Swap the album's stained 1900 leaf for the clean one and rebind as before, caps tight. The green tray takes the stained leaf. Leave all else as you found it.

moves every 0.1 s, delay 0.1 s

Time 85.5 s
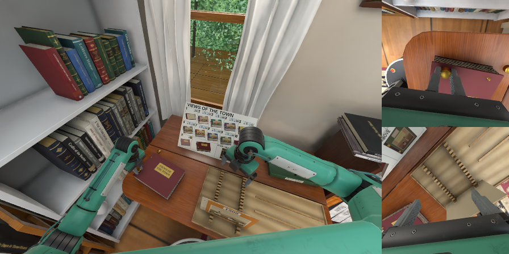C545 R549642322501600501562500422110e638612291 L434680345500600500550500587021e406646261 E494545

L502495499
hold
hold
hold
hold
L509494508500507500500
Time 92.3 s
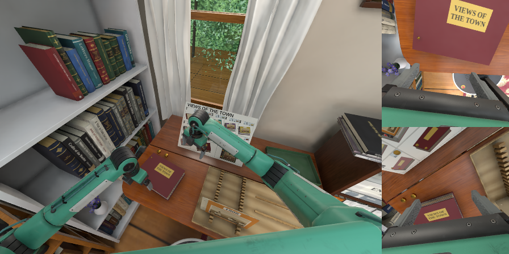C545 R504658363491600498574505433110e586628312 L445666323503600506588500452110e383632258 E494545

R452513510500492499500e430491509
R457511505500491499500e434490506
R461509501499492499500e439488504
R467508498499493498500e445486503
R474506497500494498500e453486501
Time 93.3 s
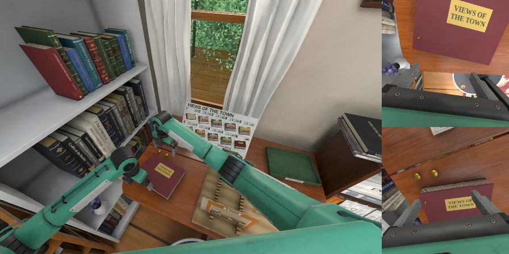C545 R469666368497600494588499452110e548624315 L445666323503600506588500452110e383632258 E494545

hold
R503513499501501500500e487490504 L500513501500501500500
R504526499501503500500e492489507 L499525503500502500500
R506532501e491489507 L498531503500502501500
R506529501500503500500 L499529503500502501500
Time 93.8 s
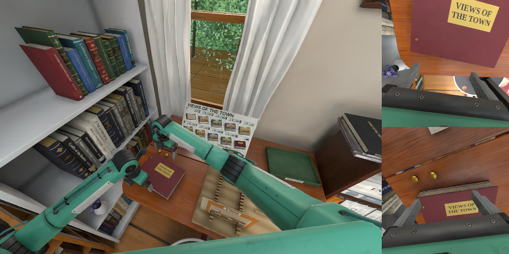C545 R470673368497600495586500450110e551623316 L445673325503600506587500450110e383633257 E494545

R503523499 L500522502500502500500
R501516497 L502514500
R501511498 L502510500
R501508498 L502509500
R501505498
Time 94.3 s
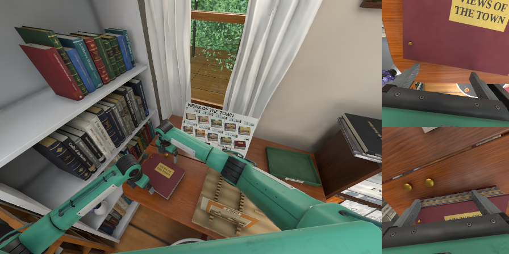C545 R471683368497600495585499448110e551624315 L444682326503600506586500449110e384634255 E494545

L502502500
hold
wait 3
R502500499
R504501499
hold
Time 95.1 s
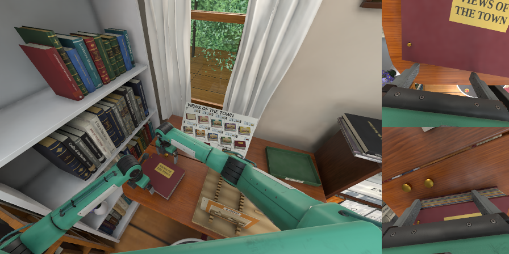C545 R471684368497600495585499448110e551624315 L444683326503600506586500449110e385635255 E494545

R502501499
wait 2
R501500498
L502501500
R500500496 L504501502
R498500494 L505501505
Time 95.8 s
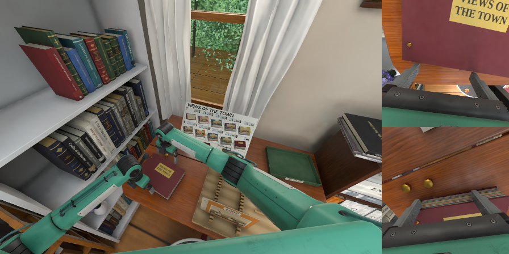C545 R471684368497600495585499448110e551625315 L444683326503600506586500449110e385635255 E494545

R497500492 L505501506
R497499492 L505500506500500500500
R497493492 L505493507
R498487493499502501500 L506486507
R507486493499504501500 L512484509502502499500
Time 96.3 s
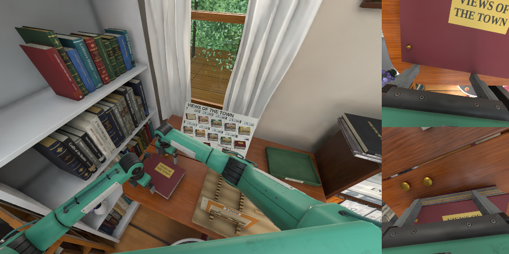C545 R471683367498600496586499448110e552625315 L445683327502600504586500448110e386635257 E494545

R518488493498507502500 L520486512503505499500
R533494494497511502500e511507496 L530491516503510498500
R544499495497516502500e519511492 L538496520502512498500
R550501496497518502500 L541498522502512498500
R550501496498518502500e530502499 L542498522502512498500
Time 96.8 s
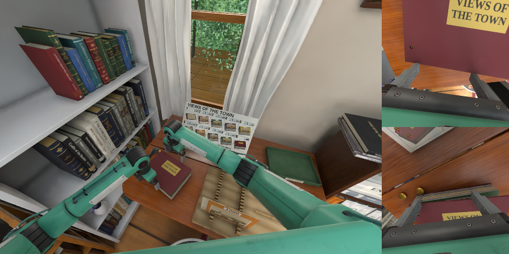C545 R485677367498600497578500438110e566628314 L454677331502600503576500435110e392635266 E494545

R548501495498518501500e530500499 L542498521502512498500
R549501494498519501500e526503494 L543498521502512497500
R549502492497519502500e524506488 L544498520502512497500
R549502490498519502500e524507486 L545498518502513497500
R549503487498520502500e525508483 L548498516502514497500
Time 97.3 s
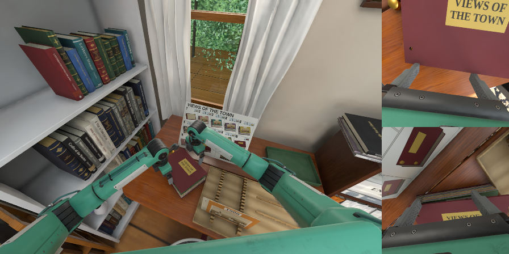C545 R512677366497600498558500418110e590631309 L472677341503600502555500416110e405635280 E494545

R550503483498521502500e525508480 L549499514501515497500
R549504480498521502500 L550499511501515497500
R545504478498520502500 L548499508501514497500
R539504478498518501500 L544499505501512497500
R533504479498517501500 L540500504501511497500
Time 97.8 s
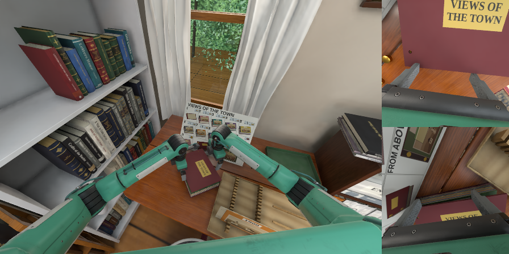C545 R538677360495600499529501404109e611633295 L493677347504600501525500403110e420632292 E494545

R530504479499516502500e511506481 L539501502500510497500
R529504478499516502500e511506479 L539501501500510497500
R530504476499516502500e512504479 L541500500500510497500
R530505475499516502500 L542501498500511497500
R530506474499517502500 L543501497500511497500
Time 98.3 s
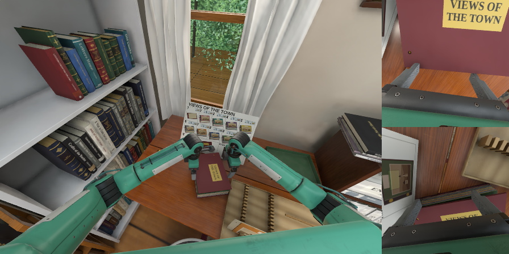C545 R556678350495600500504500400109e625632281 L509678348504600500500500400110e433630299 E494545

R529506474499517502500 L543502495499511497500
R529506472499517502500 L544502494498511497500
R529506471499517501500 L545503492497512497500
R529506471500517501500 L547503491497512497500
R527506473500517502500e510497474 L545503490497511497500
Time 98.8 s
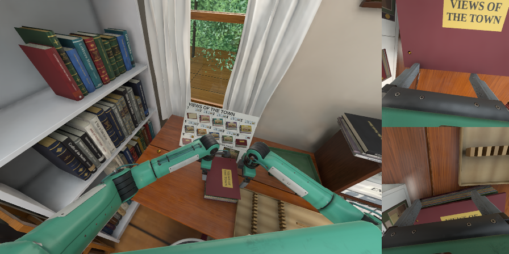C545 R571679338495600501479500402109e639627265 L525678348504600501477502403110e448626303 E494545

R516505482500511502500 L532503491496506498500
L518502493
R498503499
hold
R497504498 L508502493
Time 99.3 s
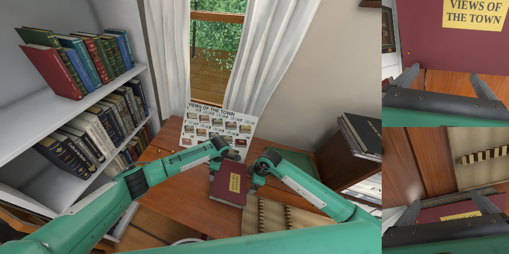C545 R580680330495600501464499407110e644624256 L536679347504600500461502408110e456624304 E494545

R493508488 L504506483497497498500
R489513478 L500511473
R489515480 L500514474
R492515490 L503516484
L505515490
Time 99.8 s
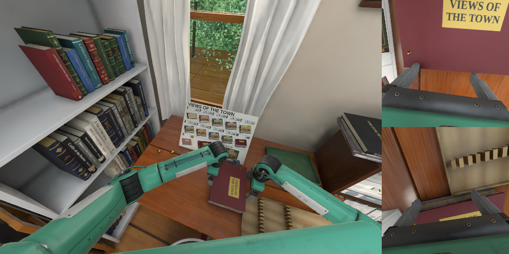C545 R578683324495600501464500407109e645624253 L535681342506600505460507409110e451628302 E494545

R495508499
hold
hold
R500505499 L501515492
R503504497 L497514493
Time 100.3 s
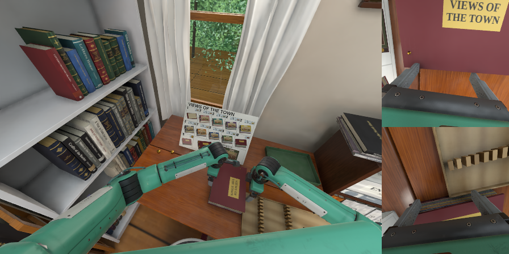C545 R577684324495600500465499406109e644624253 L535681342507600505460508409110e450628302 E494545

R506502496 L493512495
R509496496 L490507496
R508485497 L491494498
R504478499500500500500 L490484499495497502500
R489482507500493500500 L479482496497492501500
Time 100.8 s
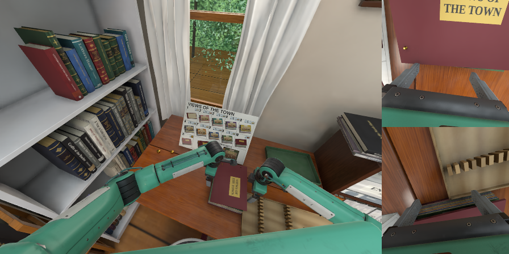C545 R579682322494600502463499407110e647621250 L531680341507600500463503407110e448628301 E494545

R473489515500486500500 L464487492498486501500
R463492521500483500500e463531542 L456492490499482500500
R461492522500482500500e460529544 L456493491500482500500
R460493521500482501500e459524546 L457494490500482501500
R461493521501482501500e458520546 L459494489499482501500
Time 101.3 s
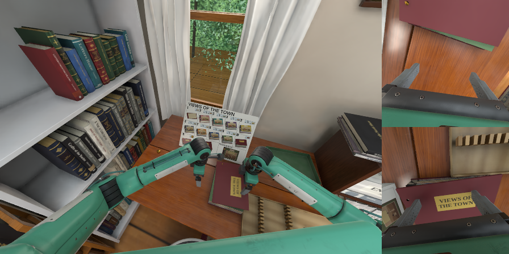C545 R568675329494600500481499402110e638627264 L516673338507600499483500401110e431631297 E494545

R459494521501482500500 L460495489499482501500
R458495521500482500500 L461495490500483500500
R456495521500482501500 L462496490500483500500
R456495521501483501500e457499551 L463496490500483500500
R455496520501483500500e455495550 L464497490499482501500
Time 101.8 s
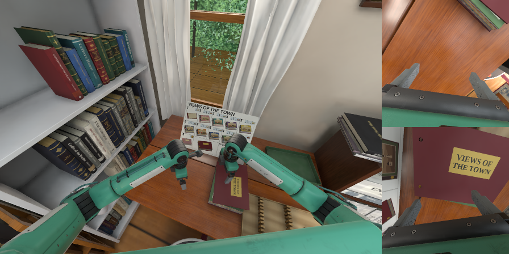C545 R543671342494600498518499402110e622633284 L492669332507600501519500402110e413634287 E494545

R455497520500482500500e449496546 L465497491499482501500
R453497519500482501500e444498540 L466498492500483501500
R453497519501482501500e443497537 L467498492500483500500
R451498518501482501500 L468498492500483500500
R451499518500483501500 L469499492500483501500
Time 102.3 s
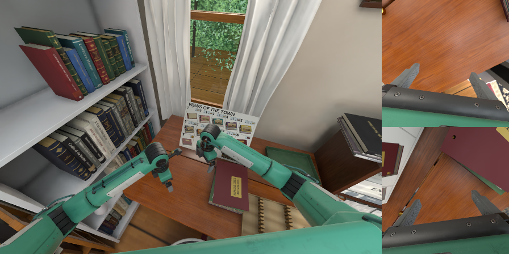C545 R518669353494600497549500413110e602630304 L472667328506600503549500413110e399635276 E494545

R450499517500483501500 L470500493500482501500
R449499517501482501500e434486527 L470501494500482500500
R448499516501482501500e431484523 L470501495500483500500
R447500515501482500500e429480520 L471501495500483500500
R447501514501483500500e427476517 L472501496500482501500
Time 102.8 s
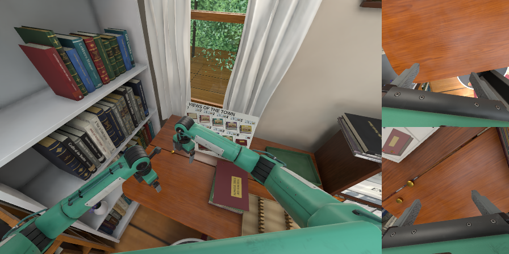C545 R491668363495600495575500433110e577624317 L455667324505600505575500433110e388634264 E494545

R451501512500484501500e429475512 L475501496500483501500
R471500506500490501500 L486501498500490500500
R491500501
hold
hold
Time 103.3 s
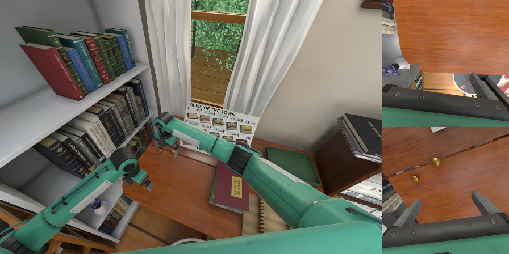C545 R472668368497600494587500452110e557617322 L445667323504600506588500452110e384633257 E494545

L501501499
hold
R513501497500504500500 L508501500500504500500
R535500492500510500500 L520500501500510500500
R553500489500515501500 L530500503500515500500
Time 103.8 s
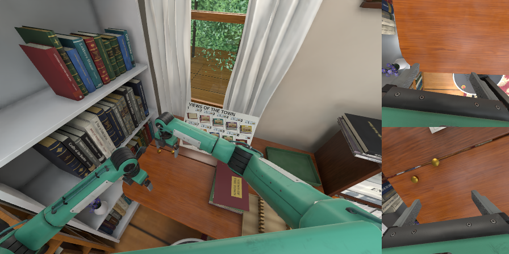C545 R474668368497600494586500449110e559618322 L446667323504600506586500450110e384633258 E494545

R558501487500517501500e536516489 L534500503500517501500
R556501485499517500500e533515486 L534499504500517500500
R553501484499517500500e531512486 L532500505499517500500
R553500485499517500500e531509485 L532500505499516500500
R553501484499517500500e530508483 L534500506500516500500
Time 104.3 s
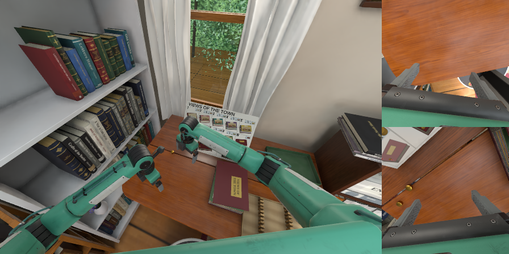C545 R501667361494600496568501427110e586626314 L462666326505600505568500427110e393635269 E494545

R553501483500516500500e530506482 L535499507500517500500
R552501482500516500500e529505481 L535500507500517500500
R552501482499517500500e528503480 L536500508500517499500
R550501482499517500500e526502480 L537500508500516499500
R549501481499517500500e526500479 L537499509500516500500
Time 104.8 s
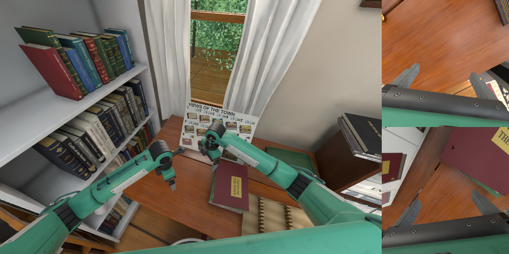C545 R525667353493600498545501411110e611629300 L478666329506600503545500411110e405635281 E494545

R548501481499516500500e525499478 L538499509500516500500
R548501481499516500500 L539500509500517500500
R547502480500517500500 L540500509500517500500
R546502479500517500500 L541499510500516500500
R546501479499516500500 L542499510500516499500
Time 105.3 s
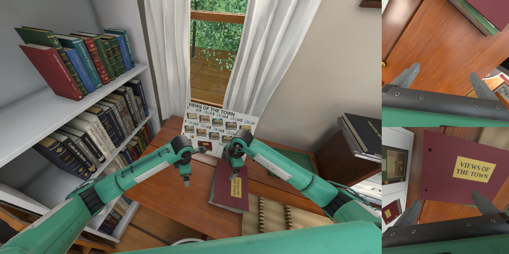C545 R553667342492600500512501401110e631626282 L499665335506600500512499401110e421632293 E494545

R545501479499517500500 L543500510500517499500
R543502479499517500500 L543500511501517500500
R542502479500516500500e519486476 L544500511501516500500
R542501479500517500500 L546500510500516499500
R533501483499513500500 L536500507500513499500
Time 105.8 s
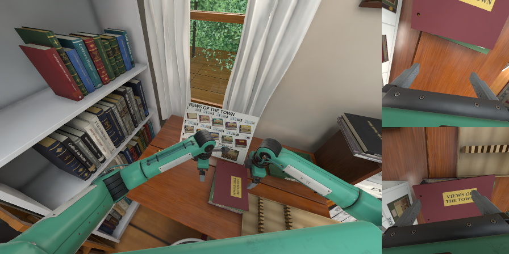C545 R575666331493600502482501402110e649614264 L522665341506600498482500402110e440626303 E494545

R516501492499506500500 L518500504
R504502498
hold
hold
hold
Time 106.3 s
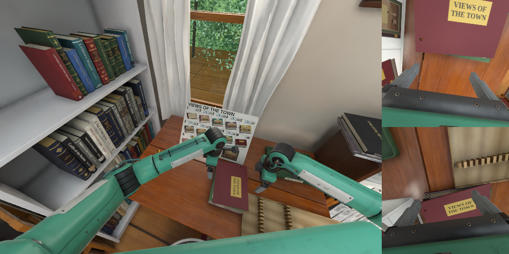C545 R583666327493600502470500405110e655608258 L530664343507600498471500404110e448623306 E494545

hold
L502501499
hold
hold
R503514498501501502500 L502511499500501499500
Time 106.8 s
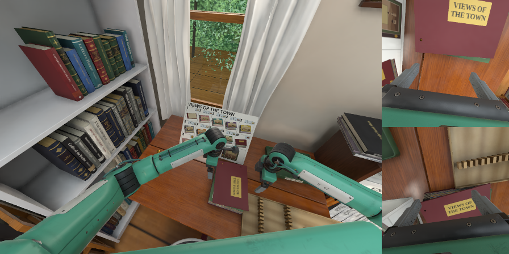C545 R583666327493600502470500405110e654608258 L531664343507600498471500404110e448623306 E494545

R505527497502501504500 L502520499499501498500
R505533496501501505500 L502525499499501497500
R504532496501501504500 L503523500499500497500
R502529497501500503500 L502523500499500497500
R501524499 L502521500
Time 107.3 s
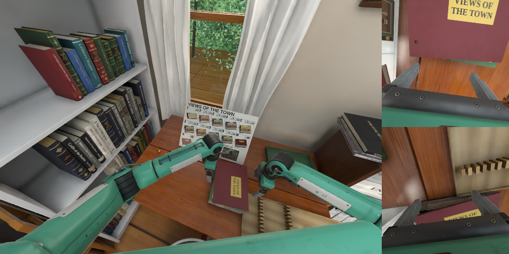C545 R584679326487599504469500405110e654609254 L531674343511599496470499405110e447626303 E494545

R500522499 L501519500500501499500
R500520499 L502517499
R498514500 L502516499
R495508501 L503515499
R493504502 L503513499
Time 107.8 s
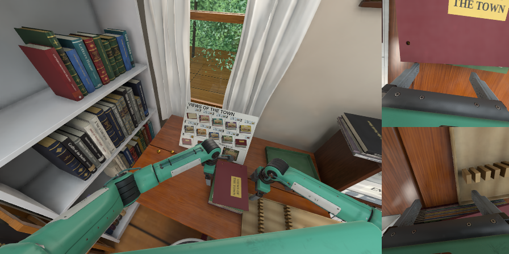C545 R583688327486599505469500405110e651614253 L531684343513599495469500405110e447629300 E494545

R493502502 L503512499
R493501502 L505508499
R493501502 L506504498
R493502502 L507502497
R494502501 L507502498
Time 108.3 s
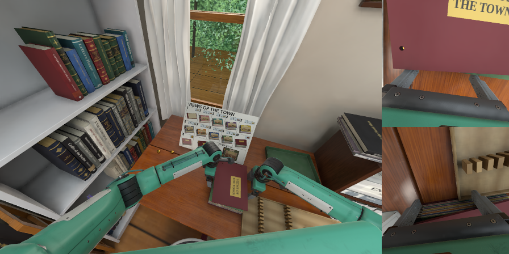C545 R579689328486599505469500405110e648618255 L533687342513599496469500405110e449630299 E494545

R495501501 L508501497
R495501502 L509501497500500499500
hold
hold
R484501505500496501500 L493500493500495498500
